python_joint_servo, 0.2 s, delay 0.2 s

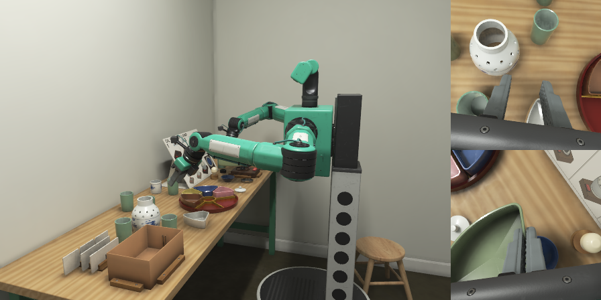R joints 98 51 -102 124 -95 54 11, 513 -113 145, 22 43 -87, 90 -44 1, 3. L joints 101 98 -97 121 -98 56 13, 508 496 190, 60 -13 -79, -21 -98 0, 36. Torso joints 583. Base. Camera -59 1612 559, 30 -93 -20, -95 -31 -1
right.servo_j([1.711, 0.890, -1.778, 2.166, -1.656, 0.938, 0.190])
right.gripper.move(0.003)
left.servo_j([1.755, 1.719, -1.700, 2.118, -1.706, 0.975, 0.225])
left.gripper.move(0.036)
torso.move(0.583)
base.move(0.000, 0.000, 0.000)

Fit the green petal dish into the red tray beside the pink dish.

right.servo_j([1.668, 0.671, -1.750, 2.070, -1.548, 0.916, -0.046])
right.gripper.move(0.000)
left.servo_j([1.754, 1.720, -1.700, 2.118, -1.706, 0.974, 0.225])
